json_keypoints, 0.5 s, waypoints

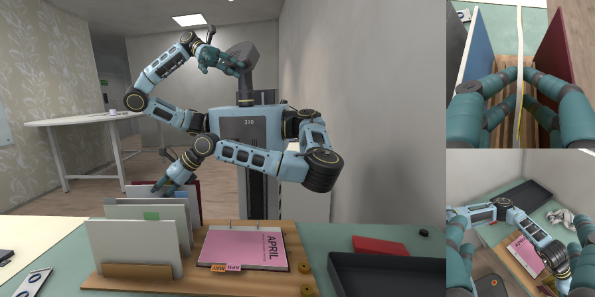R 257 1 523, 42 76 -49, 89 -44 9, 112, tips 19 -66 131, 19 66 131, -19 66 131, -19 -66 131. L 440 -158 159, 21 -71 -67, -94 -33 6, 0, tips 18 7 130, 19 -8 131, -19 -8 130, -19 7 131. Base. Camera 896 298 438, -87 -43 -24, -43 90 -6
{"right": {"points": [206.3, -90.3, 581.8, 198.1, 29.8, 516.7, 315.9, -27.7, 528.9], "thumb": [18.6, -65.9, 131.1], "index": [18.6, 65.7, 131.2], "middle": [-18.6, 65.7, 131.2], "ring": [-18.6, -65.7, 131.2]}, "left": {"points": [415.3, -72.3, 239.4, 430.9, -161.1, 159.6, 449.8, -154.5, 158.5], "thumb": [18.5, 6.8, 130.1], "index": [18.6, -7.9, 131.0], "middle": [-18.6, -8.1, 130.4], "ring": [-18.6, 6.7, 130.7]}, "base": [0.0, 0.0, 0.000]}

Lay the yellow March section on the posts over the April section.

{"right": {"points": [206.1, -89.8, 582.1, 198.0, 30.1, 516.6, 315.8, -27.5, 529.0]}, "left": {"points": [401.8, 33.2, 293.9, 408.9, -58.3, 216.0, 427.6, -51.9, 212.7], "thumb": [18.5, -17.2, 115.1], "index": [18.6, 29.4, 102.5], "middle": [-18.6, 26.7, 104.5], "ring": [-18.6, -28.2, 103.8]}, "base": [-0.4, 0.0, 0.000]}
